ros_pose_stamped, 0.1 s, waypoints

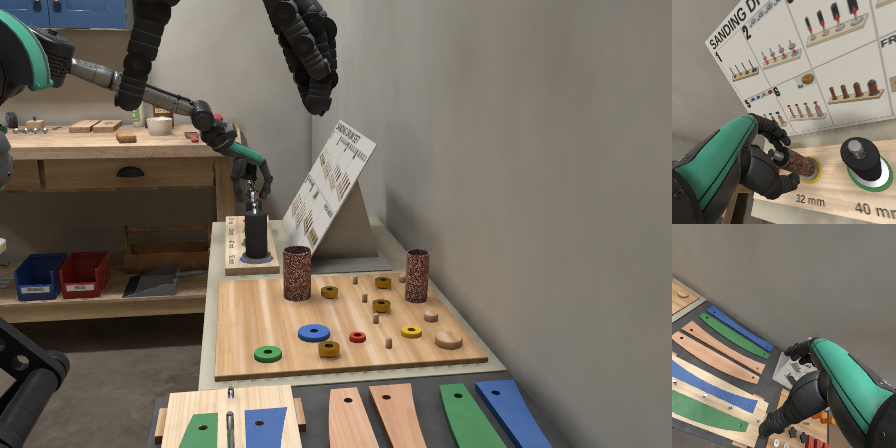R 417 -384 414, 0 0 -100, 100 0 0, 96, tips 15 -12 123, 21 106 124, 4 106 125, -13 107 122, -28 104 102. L 421 672 98, 3 1 -100, -87 -48 -3, 41, tips 15 -19 124, 24 -75 125, 7 -76 125, -10 -41 60, -22 -39 55. Base. Camera 439 -808 445, 12 95 -27, 99 -12 1
right_pose: {position: {x: 0.4173, y: -0.3842, z: 0.4140}, orientation: {x: -0.707, y: -0.707, z: 0.001, w: 0.000}}
right_gripper: {position: 0.0960}
right_thumb: {thumb_x: 0.0150, thumb_y: -0.0120, thumb_z: 0.1231}
right_index: {index_x: 0.0211, index_y: 0.1056, index_z: 0.1242}
right_middle: {middle_x: 0.0040, middle_y: 0.1062, middle_z: 0.1253}
right_ring: {ring_x: -0.0125, ring_y: 0.1067, ring_z: 0.1216}
right_little: {little_x: -0.0281, little_y: 0.1044, little_z: 0.1022}
left_pose: {position: {x: 0.4205, y: 0.6719, z: 0.0980}, orientation: {x: -0.861, y: 0.508, z: -0.010, w: 0.014}}
left_gripper: {position: 0.0409}
left_thumb: {thumb_x: 0.0151, thumb_y: -0.0192, thumb_z: 0.1244}
left_index: {index_x: 0.0241, index_y: -0.0745, index_z: 0.1253}
left_middle: {middle_x: 0.0067, middle_y: -0.0757, middle_z: 0.1251}
left_ring: {ring_x: -0.0099, ring_y: -0.0411, ring_z: 0.0599}
left_little: {little_x: -0.0217, little_y: -0.0394, little_z: 0.0546}
base: {forward: 0.0000, left: 0.0000, turn_left: 0.000}

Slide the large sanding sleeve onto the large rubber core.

right_pose: {position: {x: 0.4169, y: -0.3841, z: 0.4143}, orientation: {x: -0.707, y: -0.707, z: 0.000, w: 0.000}}
right_thumb: {thumb_x: 0.0149, thumb_y: -0.0119, thumb_z: 0.1231}
left_pose: {position: {x: 0.4205, y: 0.6705, z: 0.1159}, orientation: {x: -0.861, y: 0.508, z: -0.008, w: 0.010}}
left_gripper: {position: 0.0507}
left_thumb: {thumb_x: 0.0152, thumb_y: -0.0134, thumb_z: 0.1244}
left_index: {index_x: 0.0241, index_y: -0.0804, index_z: 0.1253}
left_middle: {middle_x: 0.0067, middle_y: -0.0799, middle_z: 0.1251}
left_ring: {ring_x: -0.0099, ring_y: -0.0410, ring_z: 0.0614}
left_little: {little_x: -0.0218, little_y: -0.0393, little_z: 0.0560}
base: {forward: -0.0003, left: -0.0005, turn_left: 0.000}
